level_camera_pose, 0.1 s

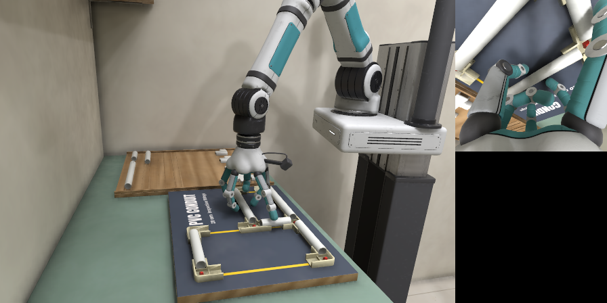R 55 349 728, 0 100 -1, -98 0 -20, 47, tips 0 -20 147, 111 -36 130, 22 30 146, -21 30 145, 20 6 93. Base. Camera 387, 1 28 96, 100 -3 0
R514587432500600499402500480047t500500500i500500500m500500500r500500500l500500500 B500500500

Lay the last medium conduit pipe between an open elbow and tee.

R514587432500600499402500480045t500503500i501500499m500500501r499500501
